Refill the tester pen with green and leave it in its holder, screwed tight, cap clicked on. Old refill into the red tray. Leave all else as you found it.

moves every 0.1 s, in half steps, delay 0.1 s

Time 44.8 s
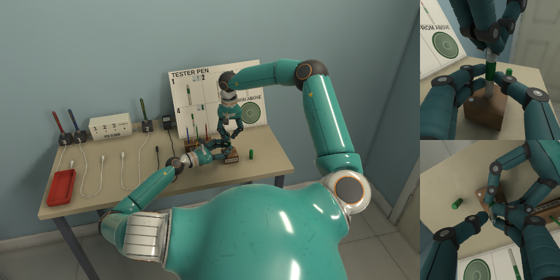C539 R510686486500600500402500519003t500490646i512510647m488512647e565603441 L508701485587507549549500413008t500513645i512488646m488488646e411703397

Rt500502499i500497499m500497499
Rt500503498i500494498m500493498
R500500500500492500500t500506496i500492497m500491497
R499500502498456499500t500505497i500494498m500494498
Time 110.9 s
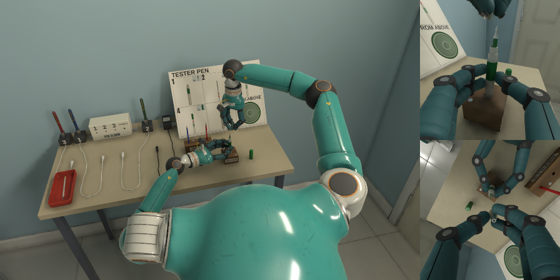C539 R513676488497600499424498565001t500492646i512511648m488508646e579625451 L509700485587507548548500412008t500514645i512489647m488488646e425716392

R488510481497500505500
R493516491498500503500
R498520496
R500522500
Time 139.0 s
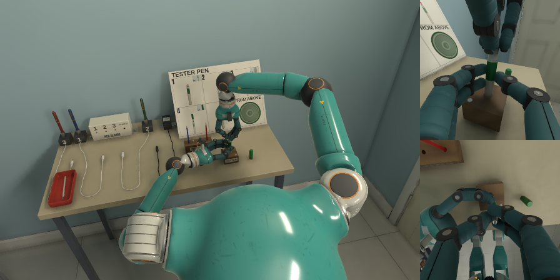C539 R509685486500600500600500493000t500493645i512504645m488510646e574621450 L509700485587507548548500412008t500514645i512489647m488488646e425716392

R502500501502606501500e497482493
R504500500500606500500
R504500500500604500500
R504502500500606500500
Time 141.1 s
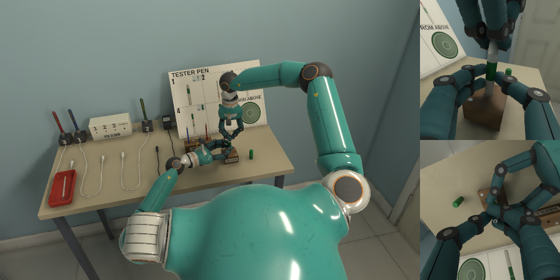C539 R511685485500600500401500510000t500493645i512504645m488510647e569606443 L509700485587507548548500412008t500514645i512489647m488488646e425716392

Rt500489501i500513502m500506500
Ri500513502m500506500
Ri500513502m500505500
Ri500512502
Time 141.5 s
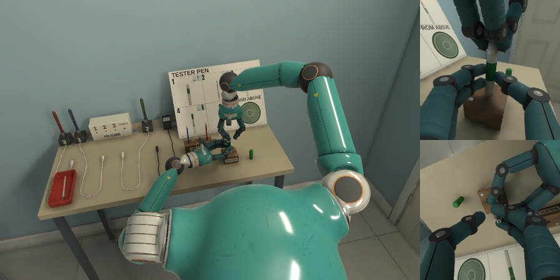C539 R511686485500600500401500510014t500483646i512511645m488517646e569606443 L508700485587507548549500413008t500513645i512489647m488488646e425716392

Ri500512503
R497500501500494500500i500511503
R499500502498456499500i500501501m500499501
R498500503498416499500i500496499m500499500 Lt500486494m500512495
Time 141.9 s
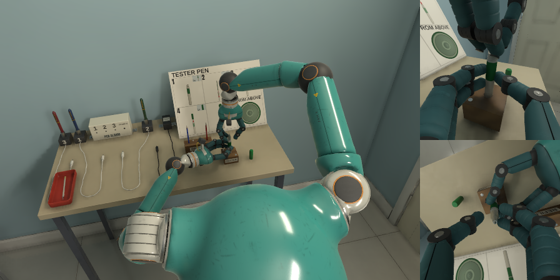C539 R511686485500600500400500496020t500483646i512522648m488518647e569607444 L509700485587507548548500413008t500514645i512489647m488488646e425716392

R500500504500398500500i500495499
R500500504500394500500
R496500502498396499500
R496500502498394499500
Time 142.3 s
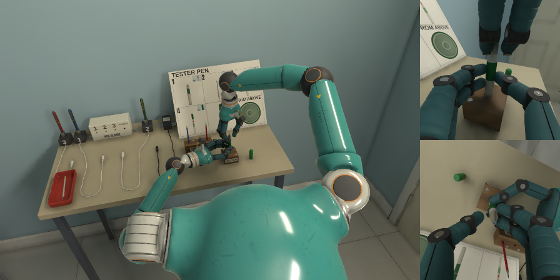C539 R510686486500600500440500420017t500483646i512517647m488517646e572612447 L509700485587507548548500413008t500514645i512489647m488488646e425716392

R496500502498394499500e503516507
R496500502500396500500
R496500500500396500500
R496500500498394499500
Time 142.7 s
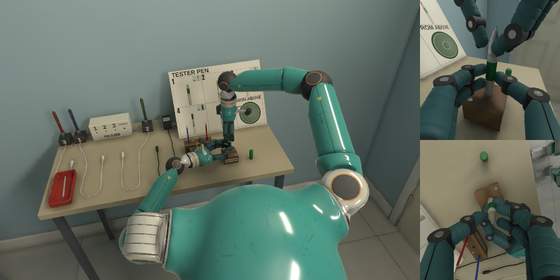C539 R510686486500600500515500401017t500483646i512517647m488517646e573616448 L509700485587507548548500413008t500514645i512489647m488488646e425716392

R497500498498394499500
R497502498498394499500e503508502
R497500498500396500500
R496500495500396500500
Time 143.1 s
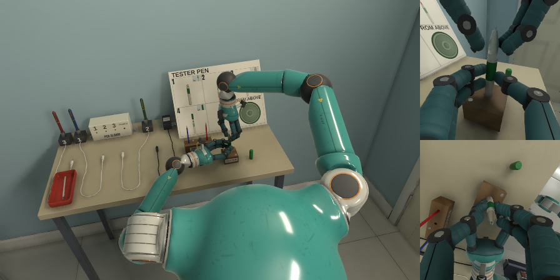C539 R509685486500600500575500434017t500483646i512517647m488517646e573619449 L509700485587507548548501412008t500514645i512489647m488488646e425716392

R498502496498394499500
R499500497498394499500
R500500496498394499500
R500500496498394499500
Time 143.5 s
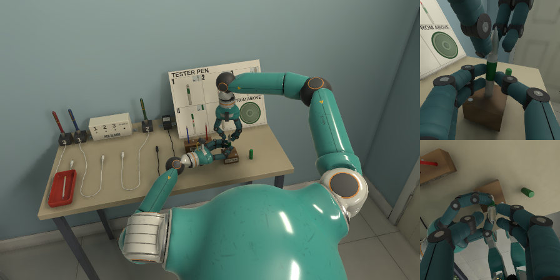C539 R509686485500600500600500509017t500483646i512517647m488517646e574622451 L509700485587507548548500413008t500514645i512489647m488488646e425716392

R500500496500396500500e502508504
R500500496500394500500
R502500497498394499500
R504500498498394499500
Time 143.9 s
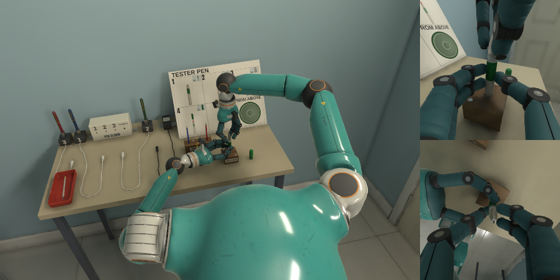C539 R509686484501600500555500584017t500483646i512517647m488517646e576625452 L509700485587507548548500413008t500514645i512489647m488488646e425716392

R503500499498394499500e506508501
R504500500498396499500
R504500500498394499500
R504500500498394499500
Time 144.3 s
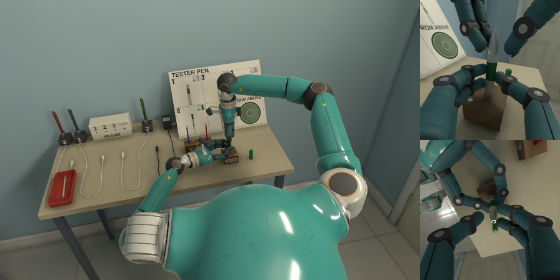C539 R510686484500600500478500598017t500483646i512517647m488517646e577627452 L509700485587507548548500413008t500514645i512489647m488488646e425716392

R503500502498396499500
R502500501498402499500e504506500
R502500501500440500500
R500500500500480500500
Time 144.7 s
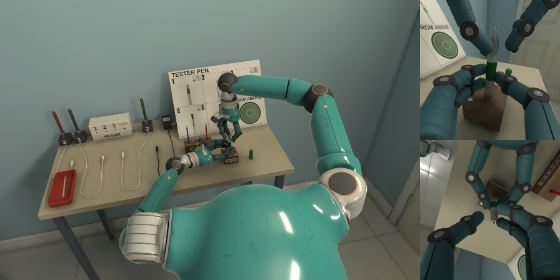C539 R511686485501600500429500570017t500483646i512517647m488517646e577629453 L509700485587507548548500413008t500514645i512489647m488488646e425716392

R500500500
hold
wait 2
R498500499
hold
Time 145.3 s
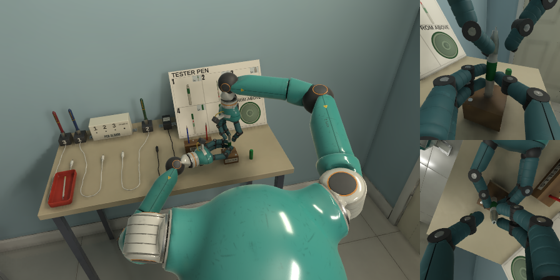C539 R511686484501600500429500570017t500483646i512517647m488517646e577629453 L509700485587507548548500412008t500514645i512489647m488488646e425716392

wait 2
Rt500503501i500497501m500497501
hold
Rt500504500
Rt500505499i500496500m500496500
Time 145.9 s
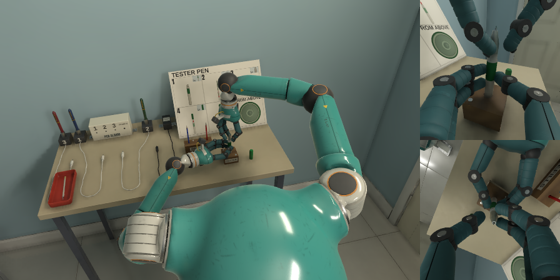C539 R510686484501600500429500570012t500486647i512515648m488515648e577629453 L509700485587507548548500412008t500514645i512489647m488488646e425716392

Rt500505499i500496499m500496499
Ri500496499m500495499
Rm500495498
R500500500t500501500m500495499
Rm500495498
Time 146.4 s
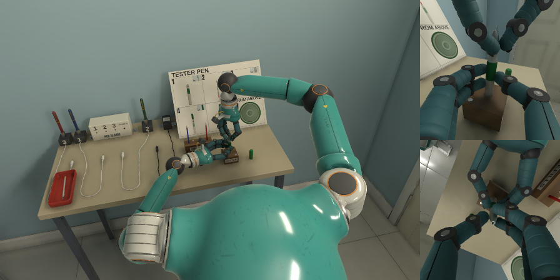C539 R510686485501600500429500570004t500490646i512510647m488512647e577629453 L509700485587507548548500412008t500514645i512489647m488488646e425716392

Rt500501500m500495498
Rt500502499m500494498
hold
R501500498500506500500t500503499
R499500497500538500500t500503499
R497500498502574501500m500494498
R497500498502588501500i500499500
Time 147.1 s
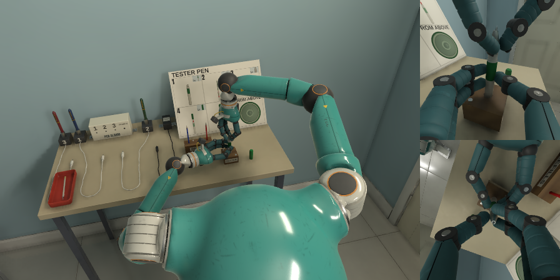C539 R510686484501600500445500583002t500492645i512510647m488511647e577629452 L509700485587507548548500412008t500514645i512489647m488488646e425716392

R497500498502592501500e499488497
R497500501500594500500t500499500m500501500
R497500501499594502500t500498501
R497502501502594501500t500497501i500501500e498490496
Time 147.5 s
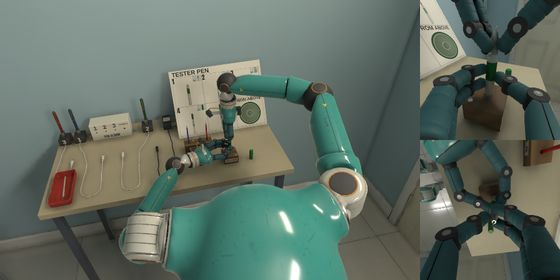C539 R510686484501600500512500599002t500491645i512509647m488511647e576627452 L509700485587507548548501412008t500514645i512489647m488488646e425716392

R497500501502592501500
R497500501500592500500t500500499i500503501
R499500502500592500500m500499500e496486495
R499500502502594501500
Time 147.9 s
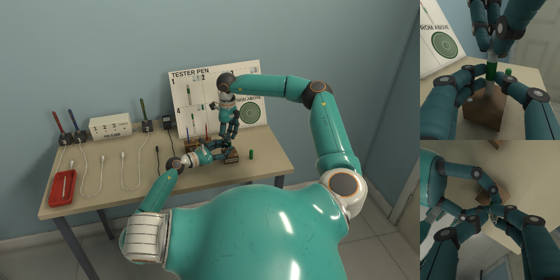C539 R509686485500600500573500568004t500490646i512509646m488512647e575624451 L509700485587507548548500412008t500514645i512489647m488488646e425716392

R499500502502588501500
R499500502500554500500t500501501i500499500
R500500500
Rt500501500i500498499
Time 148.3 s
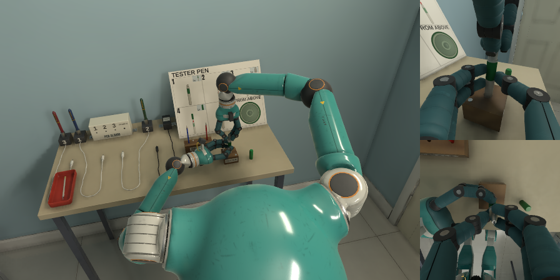C539 R509686485500600500597500524004t500490646i512510647m488512647e574623451 L509700485587507548548500412008t500514645i512489647m488488646e425716392

R501500498500500500500
hold
Lt500483492i500515494m500515493
Lt500472484i500524488m500524487
Rt500499500i500501500m500501500 Lt500465478i500529484m500529483
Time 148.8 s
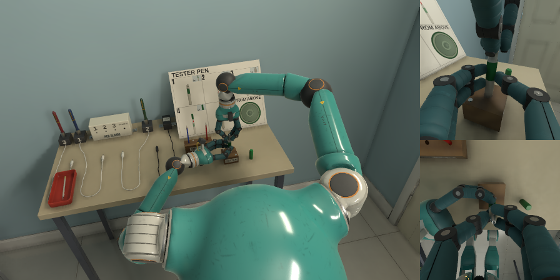C539 R509686485500600500597500524003t500490646i512509646m488512647e574623451 L509700485587507548548500412007t500514645i512490647m488488646e425716392

Rt500498500i500503500m500503500 Lt500465477
Rt500496500i500504500m500504500
Rt500495500i500505500m500505500
Rt500488500i500513500m500511500
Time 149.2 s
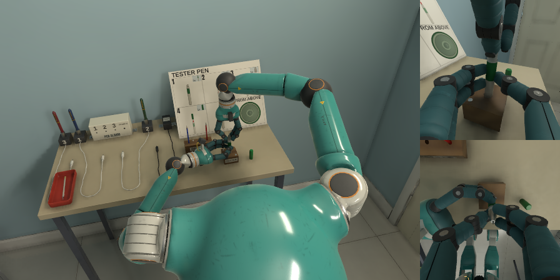C539 R509686485500600500597500524010t500487646i512513646m488515647e575623451 L509700485587507548548501413006t500513645i512490647m488489646e425716392

Rt500487500i500516500
Ri500510500m500507499
Ri500504500
hold
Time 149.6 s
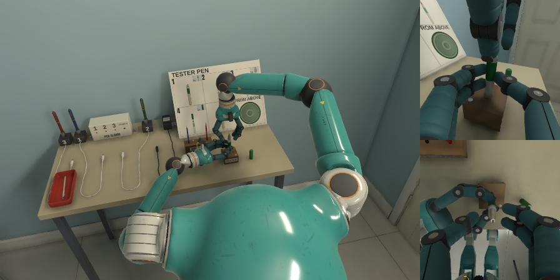C539 R509686485500600500597500524034t500474646i512526646m488524646e575623451 L509700485587507548548500413006t500513645i512490647m488489646e425716392

Lt500466478i500530483
R500500500500492500500
R501500498500454500500
R502500497500414500500
R502500497498398499500e506508501
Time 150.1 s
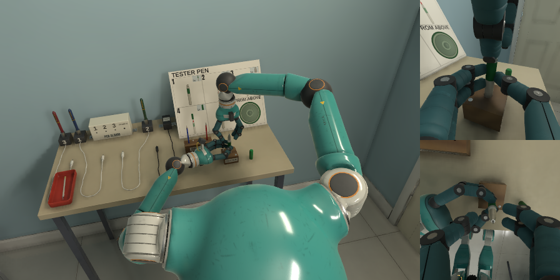C539 R509686485500600500588500547034t500474646i512526646m488525646e575624451 L509700485587507548548500413006t500513645i512490647m488489646e425716392

R502502497498394499500
R501500498498392499500
R503500499499398502500
R506498501501434514500
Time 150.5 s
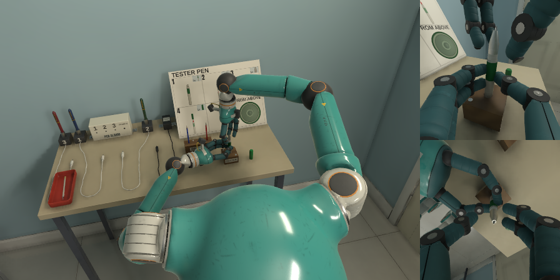C539 R509686484500600500528500596034t500474646i512526646m488525646e577627452 L509700485587507548548500413006t500513645i512490647m488489646e425716392

R511496502498468527500
R511496502496484535500
R510498503495488536500e564520494
R510498503496490535500
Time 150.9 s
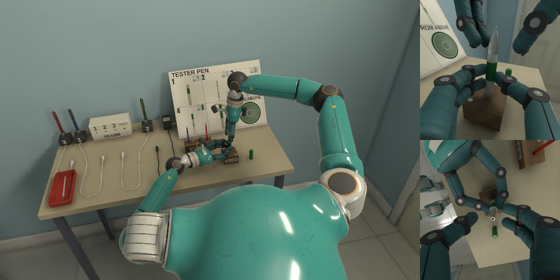C539 R511685485480598497502503600034t500474646i512526646m488525646e590631451 L509700485587507548548500412006t500513645i512490647m488489646e425716392

R508496502496490535500
R510498503494488534500 L497500498
R510498503496488535500 L492500498
R509498505496488535500
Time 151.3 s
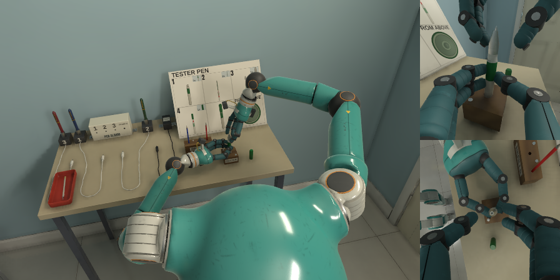C539 R512684485455589491492506600034t500474646i512526646m488525646e602638449 L508700485587507548548500413006t500513645i512490647m488489646e424716392

R508496502496488535500
R508498502497488533500
R507498504496488535500
R509498505496488535500
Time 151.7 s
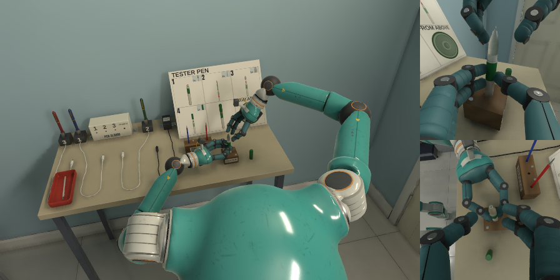C539 R514683486435574485482504598034t500474646i512526646m488525646e609647447 L508700485587507548548500412006t500513645i512490647m488489646e424716392

R507498504496488535500
R505498503496488535500
R505500503495490532500e509534493
R503500502498494520500
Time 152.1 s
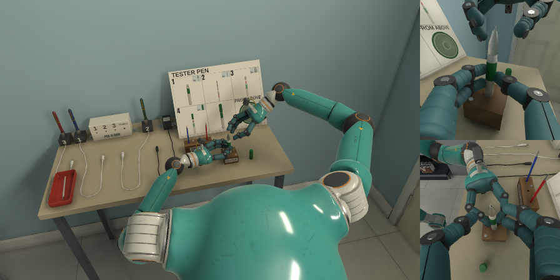C539 R515682487420554476472501596034t500474646i512526646m488525646e612656445 L508700485587507548548500412006t500513645i512490647m488489646e424716392

hold
hold
R498504499496500511500t500505500i500496500m500496500
R498510499492500525500i500495500
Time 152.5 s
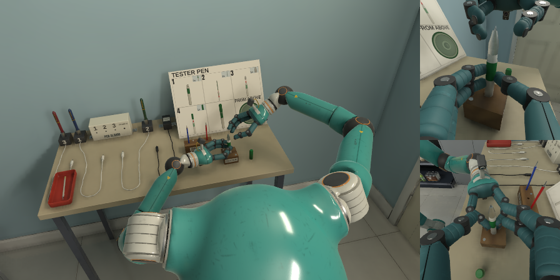C539 R515682487415546474470500596033t500475646i512525646m488524646e612658445 L508700485587507548548500412006t500513645i512490647m488489646e424716392

R497514501490500529500t500505500m500496500e499562490
R496512500490500529500t500505500i500495500m500496500e492570490
R496510500491500527500t500505500i500495500m500496500e490568489
R494510499493500524500t500505500i500495500m500496500e487560490
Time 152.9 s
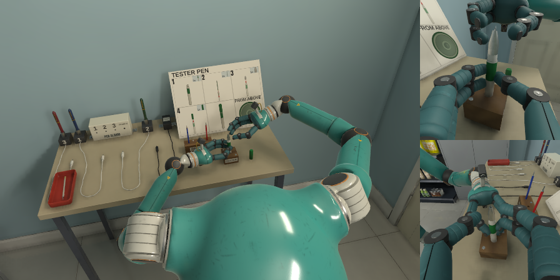C539 R515684487408528472471500596022t500481646i512520646m488520646e611672443 L508700485587507548548500412006t500513645i512490647m488489646e424716392

R486508496495500516500t500505500i500495500m500496500e485544494
R482504494498500508500t500505500i500495500m500496500e486526496
R487502495t500505500i500495500m500496500
Rt500505500i500495500m500496500
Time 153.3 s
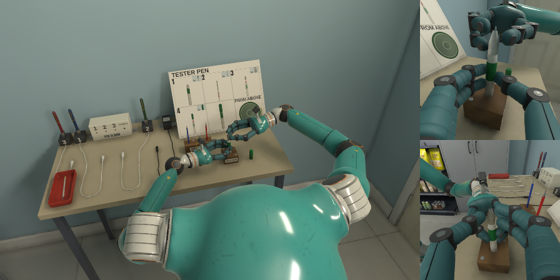C539 R512685486406517471470500596009t500487646i512513647m488515646e608679442 L508700485587507548548500412006t500513645i512490647m488489646e424716392

Rt500505500i500495500m500496500
Rt500505500i500495500m500501500
Rt500500499i500495500m500501500
Rt500508496i500495498m500493498
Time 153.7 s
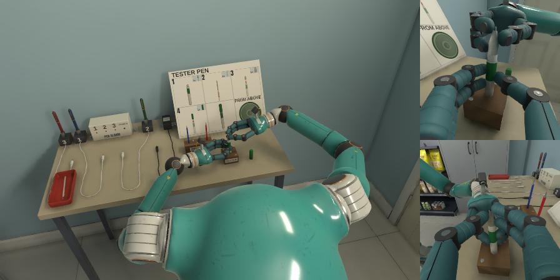C539 R512685486406517471471500596005t500490646i512509647m488515647e608679442 L508700485587507548548500412006t500513645i512490647m488489646e424716392

Rt500522487i500484491m500481492
Rt500528483i500479488m500478490
Rt500527483i500480489m500478489
Rt500520488i500484492m500482492
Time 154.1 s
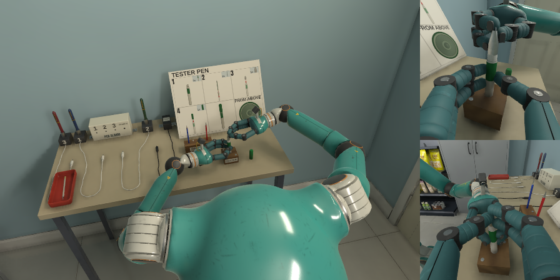C539 R513685486406517471471500596000t500497642i512505645m488510645e609679441 L508700485587507548548500413006t500513645i512490647m488489646e424716392

Rt500520487i500484491m500481491
Rt500521487i500483491
R494504499500502500500t500522486i500483490m500480490
R495504497500514500500t500523485i500482490e518514485
R496504495498526499500
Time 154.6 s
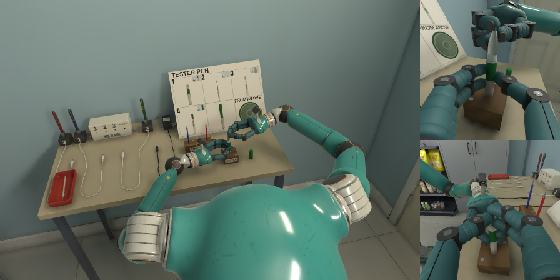C539 R512685486405517473473500596000t500497643i512505645m488510645e610680440 L508700485587507548548500413006t500513645i512489647m488489646e424716392

R497504493498532499500t500524484i500481489m500478489
R496504495500532500500
R496504495500532500500t500525483i500480488m500477488
R496504495500532500500
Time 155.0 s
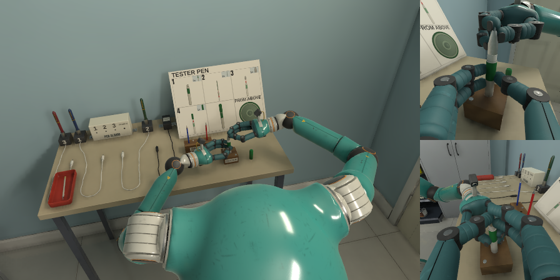C539 R513685486402517498498500600000t500497642i512505645m488510645e621680433 L508700485587507548548500413006t500513645i512489647m488489646e424716392

R496504495500534500500t500526481i500479487m500476487
R496504495500534500500
R496504495498534499500t500527480i500478486m500475486
R493504496498532499500
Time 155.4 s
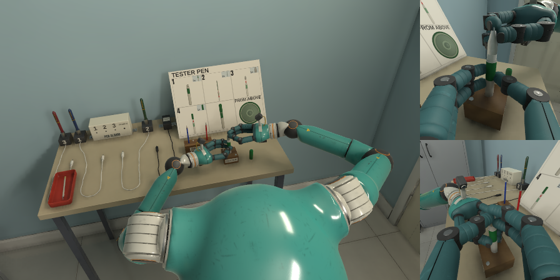C539 R512685485403517519520500598000t500497642i512505645m488510646e628674429 L508700485587507548548500413006t500513645i512489647m488489646e424716392

R495504497500526500500t500528479i500476485m500473485
R494502494500522500500 Li500531482
R495504497500520500500
R498504499500514500500
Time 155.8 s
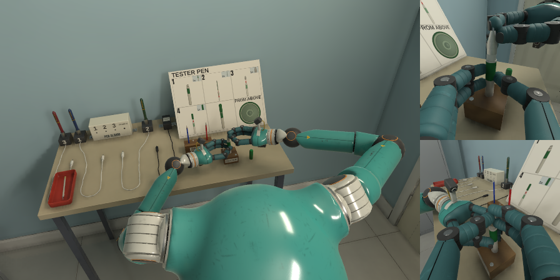C539 R512685485409517537538500593000t500498642i512505645m488511646e630656432 L508700485587507548548500412006t500513645i512489647m488488646e424716392

R499504502498506499500
hold
hold
Rt500527480i500476485 Lt500468480i500530483m500527485
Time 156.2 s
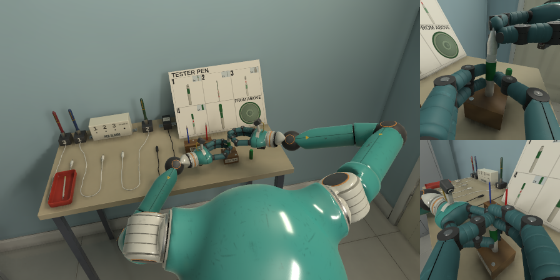C539 R512685485410517541542500591000t500498642i512505645m488511646e629652433 L508700485587507548548500412007t500513645i512489647m488488646e424716392

Rt500518488i500484490m500480490 Lt500473485i500526486m500523488
Rt500496499i500503498m500498497 Lt500478489i500521489m500519491
Rt500478503i500518501m500513500 Lt500481491i500519490m500517492
Rt500474504i500522502m500516501 Lt500483493i500517492m500515493
Rt500474504i500520502m500516502 Lt500484494m500514494
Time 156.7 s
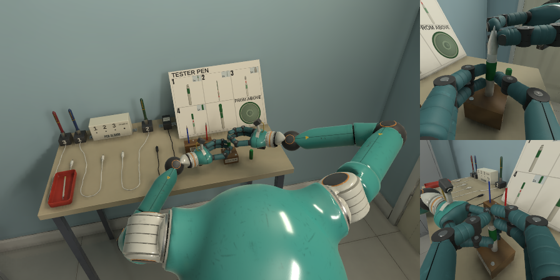C539 R512686485411518541542500591020t500482644i512518646m488519645e629653433 L508700485587507548548500412007t500514645i512489647m488488646e424716392

R500498500t500490502i500509501m500507501 L497500498t500485493i500515493m500513494
Rt500498500i500502500 Lt500485494i500514494m500512495
Rt500502500 Lt500486494m500511495
Rt500502500 Li500513494
R503500499 Lt500487494
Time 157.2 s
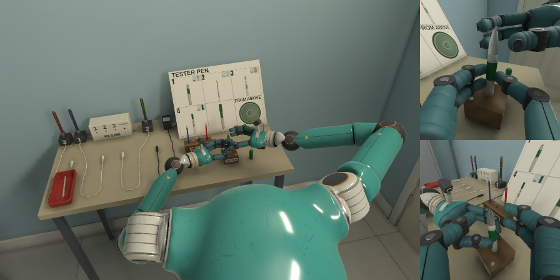C539 R512685485411518541542500591037t500472646i512526647m488526646e629652433 L508700485587507548548500412008t500514646i512489647m488488646e424716392

R523498493499498497500
R545498487499494497500
R553504490499492495500 L501500498m500510496
R551512496497490489500e535550453 L503500499
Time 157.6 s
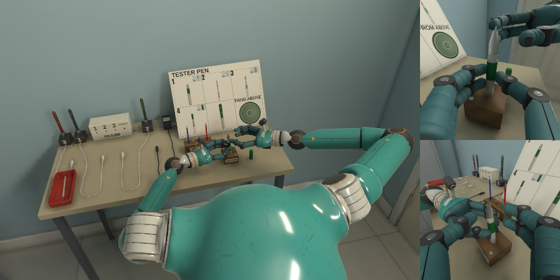C539 R520686483410521538539500592036t500473646i512526646m488526646e636659425 L508700485587507548548500413008t500514646i512489647m488488646e424716392

R549512499498488487500e525538461 L503500499
R558516504498482485500e516536470
R569526509495476481500
R571528510494474478500
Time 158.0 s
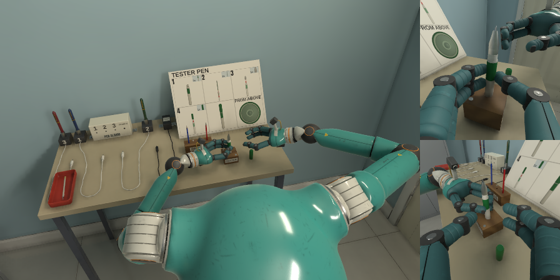C539 R533690483409533525526498597036t500473646i512526646m488526646e640667418 L508700485587507548548500413008t500514645i512489647m488488646e424716392

R565530508494476478500
R551532507495478481500 L500500500
R532536505496482484500
R504544505497488489500
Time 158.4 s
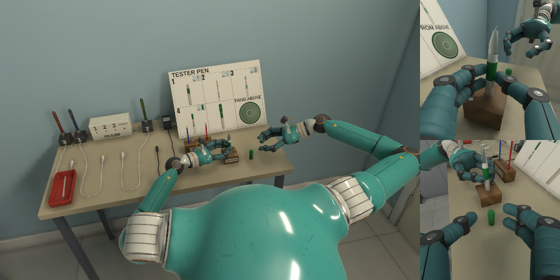C539 R544698484412546509510500600036t500473646i512526646m488526646e639667419 L508700485587507548548500412008t500514645i512489647m488488646e424716392

R482546503499494495500
R484530500499498497500
hold
R500500500
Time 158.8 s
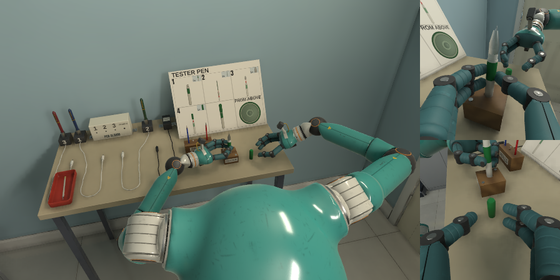C539 R542704484413549506507500600036t500473646i512526646m488526646e637671421 L508700485587507548548500413008t500514645i512489647m488488646e424716392

hold
R497502501t500505500i500496500m500496500
R480510502i500495500
R465518505m500495500
R465518505t500504499m500498500
